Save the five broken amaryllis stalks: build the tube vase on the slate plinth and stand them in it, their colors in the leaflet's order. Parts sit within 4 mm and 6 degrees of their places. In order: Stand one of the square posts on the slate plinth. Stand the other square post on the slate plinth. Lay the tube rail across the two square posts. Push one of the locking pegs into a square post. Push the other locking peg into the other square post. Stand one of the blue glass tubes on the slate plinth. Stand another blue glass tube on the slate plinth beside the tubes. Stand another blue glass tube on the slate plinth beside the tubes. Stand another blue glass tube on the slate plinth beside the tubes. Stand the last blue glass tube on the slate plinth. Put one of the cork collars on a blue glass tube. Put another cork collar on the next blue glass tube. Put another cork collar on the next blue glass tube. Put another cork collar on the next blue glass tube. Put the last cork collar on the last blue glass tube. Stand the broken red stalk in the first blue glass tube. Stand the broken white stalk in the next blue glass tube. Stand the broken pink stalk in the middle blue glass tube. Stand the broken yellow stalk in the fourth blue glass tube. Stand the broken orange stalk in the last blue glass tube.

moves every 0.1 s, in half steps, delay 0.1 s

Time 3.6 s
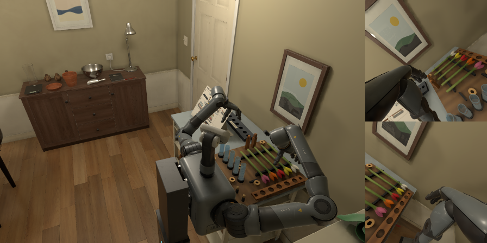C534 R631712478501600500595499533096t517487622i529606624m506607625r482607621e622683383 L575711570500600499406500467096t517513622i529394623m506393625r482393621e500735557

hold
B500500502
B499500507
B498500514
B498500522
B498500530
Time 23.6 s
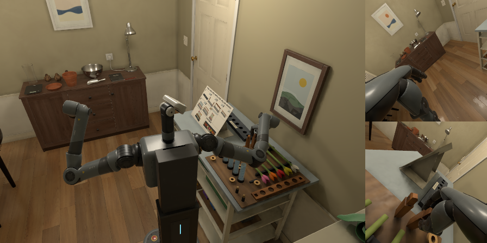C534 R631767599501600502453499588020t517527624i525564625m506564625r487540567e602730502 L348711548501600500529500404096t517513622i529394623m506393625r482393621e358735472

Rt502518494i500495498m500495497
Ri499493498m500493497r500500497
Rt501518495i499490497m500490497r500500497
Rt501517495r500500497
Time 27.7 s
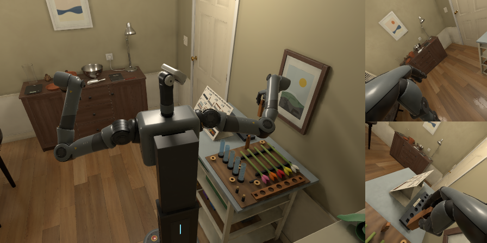C534 R631697599501600502453499588018t517530623i525565624m506565624r486542557e605682506 L348670548501600500529500404096t517513622i529394623m506393625r482393621e357695473

R500488500e500484497 L500488500e503488497
hold
R500498500
hold
hold
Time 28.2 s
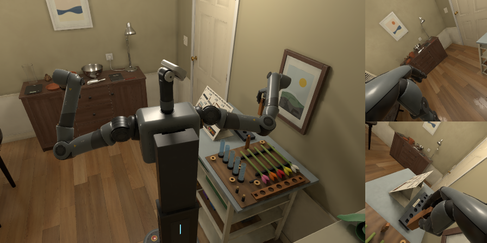C534 R631695599501600502453499588018t517530623i525565624m506565624r487542557e605677506 L348667548501600500529500404096t517513622i529394623m506393625r482393621e358691472

hold
B503500502
B511500506
B522500512
B532501517
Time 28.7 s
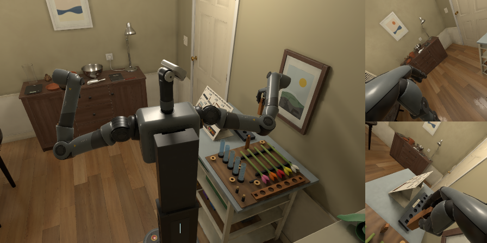C534 R630695601501600502452498588018t517530623i525565624m506565624r487542557e604677508 L347667548500600500530500405096t517513622i529394623m506393625r482393621e357691473

B541501522
R492500512 L494504510 B549501526
B556501528
B562502532
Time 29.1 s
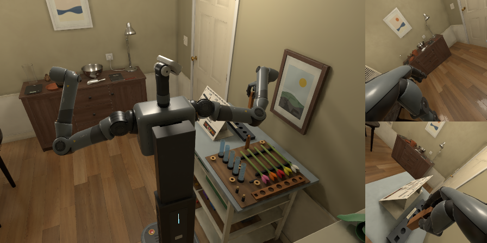C534 R617695627500600502447498585018t517530623i525565624m506565624r486542557e597677531 L338667556500600500536500407096t517513622i529394623m506393625r482393621e352691482

B566502535
L496502501 B567502535
B568502534
B567502534
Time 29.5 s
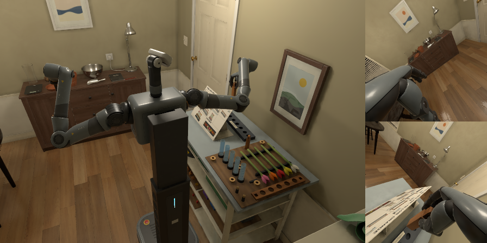C534 R592695666500600502439499579018t517530623i525565624m506565624r486542557e582677569 L321667567500600500545500411096t517513622i529394623m506393625r482393621e344691495

B564502533
B560502530
B555502528
B547501524
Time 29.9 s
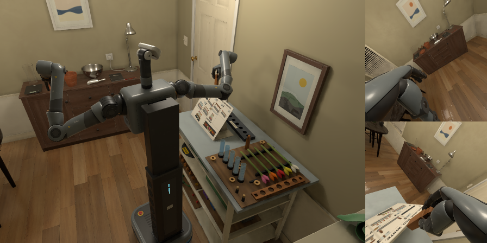C534 R563695702500600502431499572018t517530623i525565624m506565624r486542557e563677605 L304667577501600500554499416096t517513622i529394623m506393625r482393621e334691507

B538501518
R506498491 L505498497 B529501513
B519501509
B509500503
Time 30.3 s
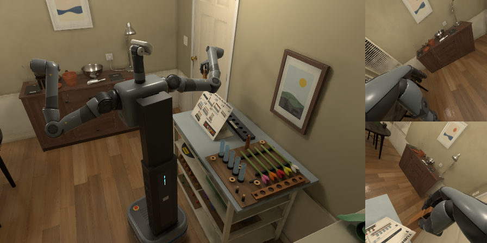C534 R543695724500600502427499568018t517530623i525565624m506565624r486542557e550677626 L292668583501600500559499419096t517513622i529394623m506393625r482393621e327691514

B502500493
R504498495 B500500479
R505498497 B499500461
L501500504 B500500446
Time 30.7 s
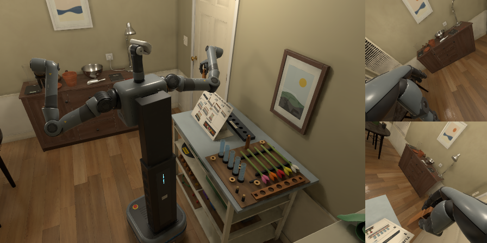C534 R545695723500600502428499569018t517530623i525565624m506565624r486542557e550677626 L292667586501600500557500418096t517513622i529394623m506393625r482393621e325691518

B500500437
R503502500 B500500433
B500500433
B500500438
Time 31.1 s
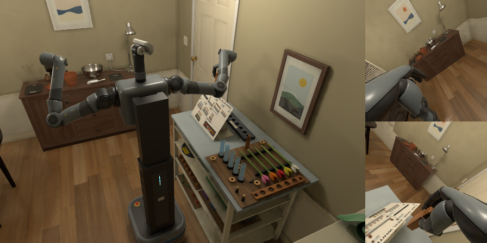C534 R572695702501600502441499581018t517530623i525565624m506565624r486542557e559677606 L298668614501600500542499409096t517513622i529394623m506393625r482393621e318691539

L500498497 B500500448
R497498500 B500500463
R495498503 L497502500 B500500481
L496502499
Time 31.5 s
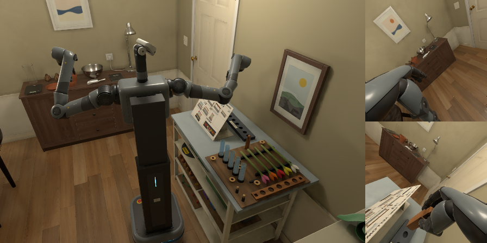C534 R593695679501600502455498589018t517530623i525565624m506565624r486542557e564677586 L309667635500600500527500404096t517513622i529394623m506393625r482393621e316691559

R495498504
hold
L500500497
hold
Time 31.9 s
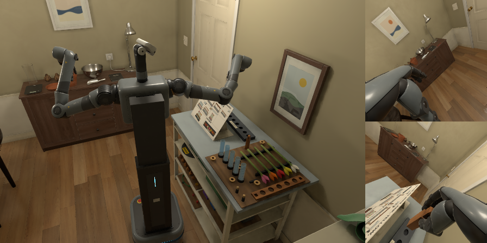C534 R593695678501600502456499590018t517530623i525565624m506565624r486542557e564677586 L308667636501600500526500403096t517513622i529394623m506393625r482393621e316691560

hold
hold
hold
R498478499
